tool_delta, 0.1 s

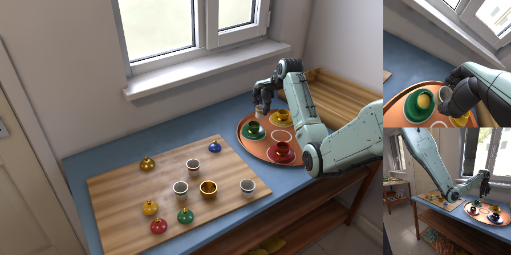R 268 664 1005, -1 100 0, -24 0 97, 42, tips 20 25 149, 31 86 150, 8 86 150, -13 52 67. Base. Camera 1543, -3 60 80, 100 4 0

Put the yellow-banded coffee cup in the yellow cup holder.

R447513500499499506485t501508499i499496499m500497500r500500500 B500500500
